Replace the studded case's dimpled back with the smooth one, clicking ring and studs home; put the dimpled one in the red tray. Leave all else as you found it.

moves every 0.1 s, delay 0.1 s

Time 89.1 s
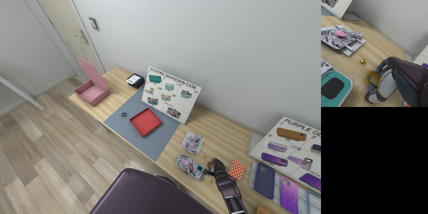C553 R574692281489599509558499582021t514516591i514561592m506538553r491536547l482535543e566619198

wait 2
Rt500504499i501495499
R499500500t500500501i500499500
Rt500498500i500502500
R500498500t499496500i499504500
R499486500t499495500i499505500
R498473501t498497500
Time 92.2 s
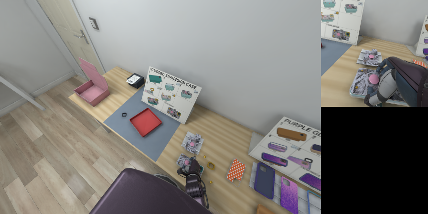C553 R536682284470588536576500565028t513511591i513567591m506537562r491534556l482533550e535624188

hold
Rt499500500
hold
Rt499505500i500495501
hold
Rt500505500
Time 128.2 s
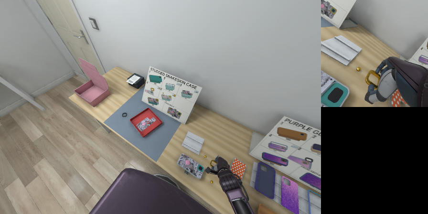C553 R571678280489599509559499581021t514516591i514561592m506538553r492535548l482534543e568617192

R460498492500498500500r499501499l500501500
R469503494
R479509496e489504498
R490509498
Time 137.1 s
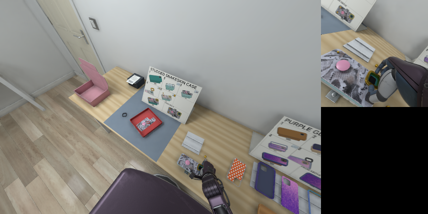C553 R555682276489599508557499582021t513516591i514561592m506537554r492534549l482534544e559620189

hold
Rl500501499
hold
Rr500501499l500501499
Rt501506498i501493498
R499499501t500500499i500499500r500500501l500499501
R499500501t500498500i500502500r500499501l500499501
Rt499496500i500505500
R500495502t498495500
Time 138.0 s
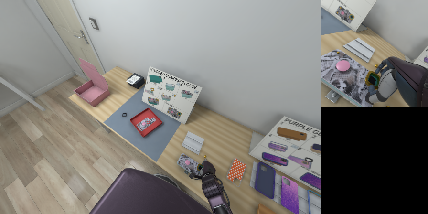C553 R555682277489599509557499582023t513515591i514562592m506538553r492534549l482534544e559620190

R502486503
R509484511500498499500t500499500i499502500m500499504r500500502l500500501e514497508
R518490523499496497500t501501500m500500505r500500503e519499521
R524497532498494495500t502501500m500500505l501499505e519500531
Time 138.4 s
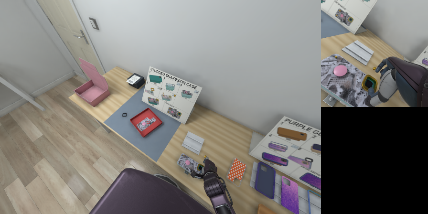C553 R558677280490599508555498583028t511511591i513566592m506537554r492534550l481534544e564619194

R527501537498494494500i500500499m500500505e516499535
R522510532499495495500i500500499m500499504r500500502e510500531
R514524520m500499504
R506530508500499499500r500500502l500500501
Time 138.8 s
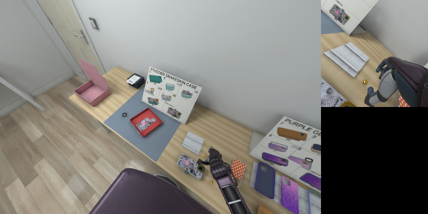C553 R569680293497600506548497587028t513511591i513567591m506537560r492534552l482533549e568620206

R501525502r500500502
R500516500
R499507500r500500502
hold
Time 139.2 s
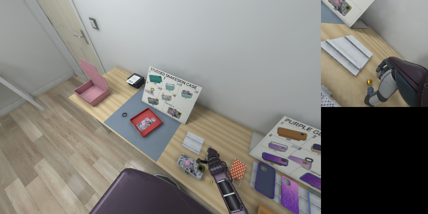C553 R570689295497600505548497588027t513511591i513567591m506537562r492534555l482533550e566621209

hold
hold
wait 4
R499504500t501506499i501495500
R499508499
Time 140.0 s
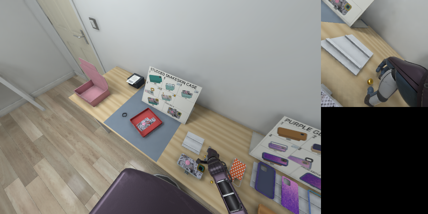C553 R570690294497600506548496588027t513512591i513567591m506537562r492534556l482533550e565621209

R499510499
R499509499t500502500i500495500
R499505500i500495500
Rt499499500
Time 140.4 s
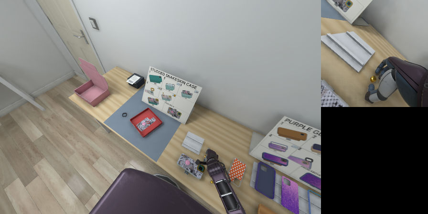C553 R570693294497600506548496588019t514517590i514560591m506537562r492534556l482533550e564622210

Rt500501500r500500499
Rt500506499i501493498m500500498r500500497l500500498
Rt501511498i502489496m500500497
Rt500508498i501492497l501500498
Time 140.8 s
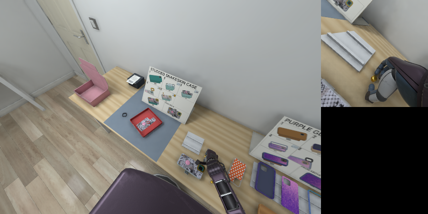C553 R570694294497600505548497588013t514520590i515554591m506537561r492534554l482533549e564622210

R499500500t500502500i500499500m500500497r500500498l501501498
R499500500t500500501i500501502m500500497r500500498
Ri500500502r500500498l500500498
Rt500502500i500498500m500500497r500500498l500500498
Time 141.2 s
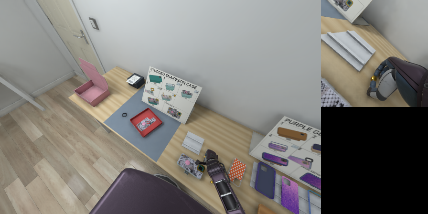C553 R570694294497600506548496588006t514525589i515550590m506537557r492534552l483534546e564622210

Rt500503500i500497500r500500498
Ri500497499m500500498l500500498
R499499501t501503499i501497499m500501498r499501498l500501499
R499497501i501496499m500501499
R500493500t501504499
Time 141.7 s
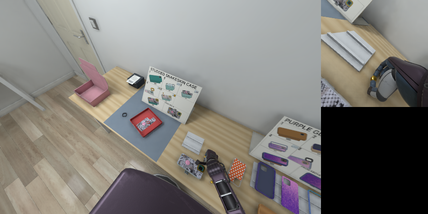C553 R570693294497600506548496588004t514526590i516549590m506537554r492534549l482534544e564622210

R500487500r500501499
R499480500
R498474500t500504499i500496499
R495470500
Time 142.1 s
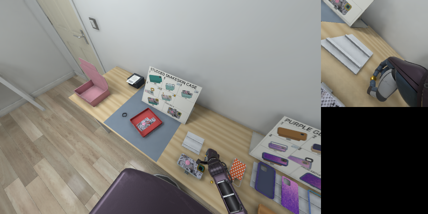C553 R570686294497600506548496588004t515526590i516549591m506538554r491535548l482535544e567621207

R486473501
R470482500e493503498
R456491500
R448497499
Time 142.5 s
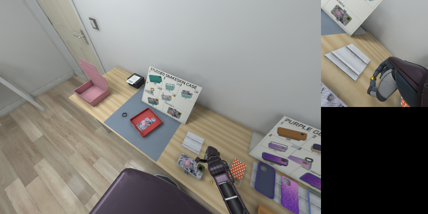C553 R561677294497600506548496588004t514526590i515548592m506538554r492535548l482535544e563622206

R446499499
R450500499
R458503499
R471508500
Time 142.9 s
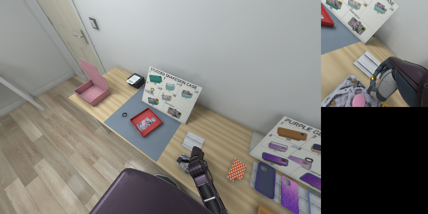C553 R539676293497600506548496588004t514526590i515548592m506538554r492535548l482535544e549627206

R484510501
R493506501
hold
hold
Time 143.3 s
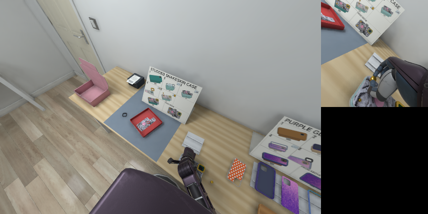C553 R533679293497600505548496588004t514526590i515548592m506538554r492535548l482535544e546627207

hold
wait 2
R501503501
R501505501
R501505501
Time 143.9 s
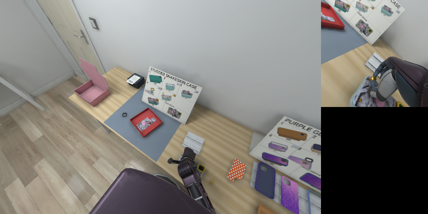C553 R534680293497600506548496588004t514526590i515548592m506538554r492535548l482535544e546627207

R500505501
R499504501
R499503501
hold
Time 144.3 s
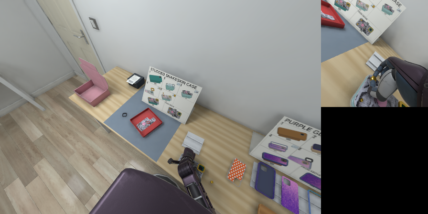C553 R534682294497600506548496588004t514526590i515548592m506538554r492535548l482535544e546627207

hold
Rt500503499
Rt500501500i500499500
R500500500t500499500i500501500
R500499501t500497500i500503500
R499493501501500499500t500495501i500505500
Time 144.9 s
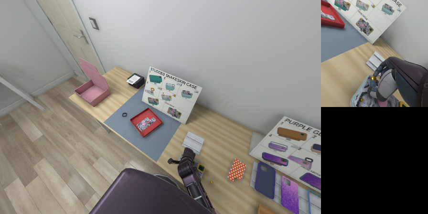C553 R534682293497600506548496588005t514525591i515549592m506538554r492535548l482535544e546627207

R499488503503500499500t500494500i499509500m500499504r500499503l500500501e504499499
R501492508503500499500t500497500i499506500m500499506l501498503
R504499512t500500499m500499506
R503505510t500502500m500500504r500498503l500499502
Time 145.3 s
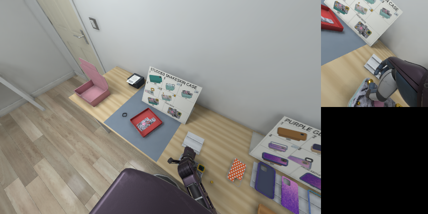C553 R534679296499600509548493587014t514520591i514557592m506537558r492534550l482534546e547627209

R501509505m500500503r500498503l500500501
R500512501l500500501
R500515500r500500502l500500501
R501514501t501500502l500500501
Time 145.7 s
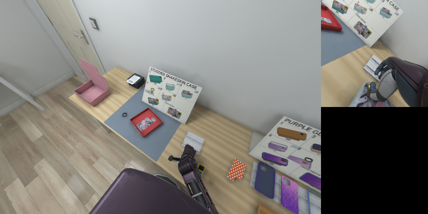C553 R535681298499600509548493587011t513523587i514557592m506536562r492532553l482533547e547627211

R502512502t502498504l500500501
R502502502r500501501l500500501
R502493501t503496507l500500501
R498494494t502496505l500500501
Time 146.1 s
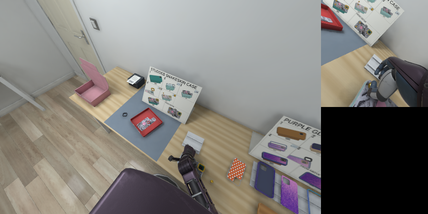C553 R535680298498600508548493587011t514523589i514557592m506536562r492533555l482533549e547627210

R494499487
R495506489t499500500
R497511495t499501499l501500501
R500509500
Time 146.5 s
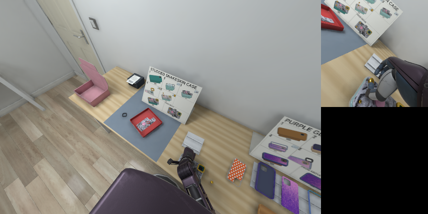C553 R533681293499600509548493587013t515520592i514557592m506537562r492534555l482533549e545627206

R500504502
Rt500501500
Rt500501500
Rt500505500i501495500
hold
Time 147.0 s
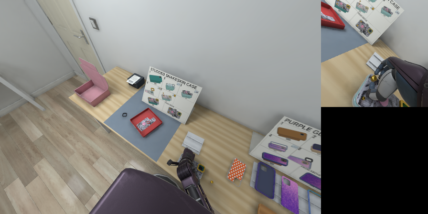C553 R533682293499600509548493587012t514522590i514556592m506536562r492534555l483533550e545627206

Ri500495500
Ri500495500
Rt500502500i500495500
Ri500500499
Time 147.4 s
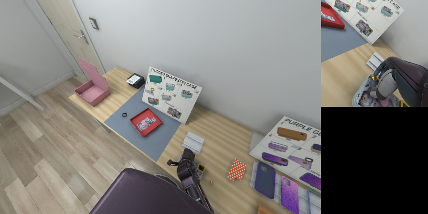C553 R533682293499600509548493587005t514526590i515551592m506536562r492534555l483533550e545627206

Rt500503500i500501499
Rt500500499i500497499
Rt501504498i502491497m500500498r500500498l500500498
Rt501508496i502487494m500500497
Rt501510496i502488493r500500497
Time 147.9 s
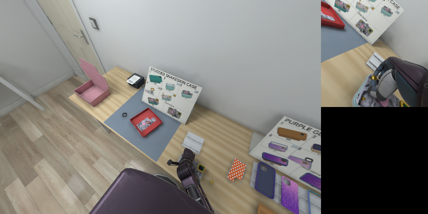C553 R533683293499600509548493587003t515527589i515549592m506537561r492534554l482533549e545627206

Rt501511496i502488494m500500497l500500498
R499500500m500500497r500500498
R499499501r500500498l501500498
R499499501t501509496i496491494m500500497r500500498l501500498
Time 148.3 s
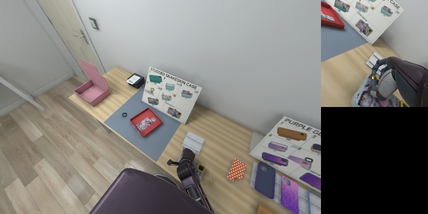C553 R533682293499600509548493587001t514528590i522547592m506537557r492534552l482533547e545627206

R499498501t502510495i496490494r500500498
R500498500t503507496i496493495m500500497r500500498l500500498
R501498499t504508496r500500498
Rt503509495i502490494m500501498r500501498l500500498
